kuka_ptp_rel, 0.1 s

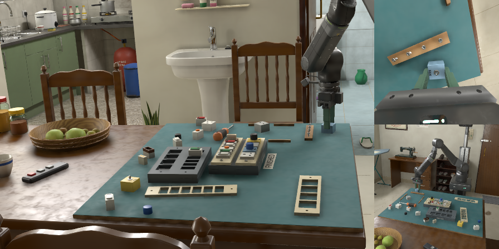R joints 57 58 81 0 41 -37, 302 -485 42, 0 0 -100, -34 -94 0, 39. Torso joints 479. Base. Camera 413 1401 573, 20 -94 -26, -98 -19 -7

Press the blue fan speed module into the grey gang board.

PTP_REL {A1 -0.07, A2 -0.16, A3 -0.14, A4 -0.01, A5 0.31, A6 0.07}
GRIP(29.1)
